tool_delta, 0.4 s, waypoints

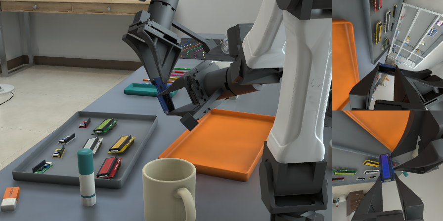R -14 252 908, -27 80 -53, 56 -32 -76, 35. L 0 292 870, -70 38 60, -40 -91 10, 41. Camera 401, 0 33 94, 100 1 0

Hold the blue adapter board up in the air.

R502499498500500500490 L502501501497501511490
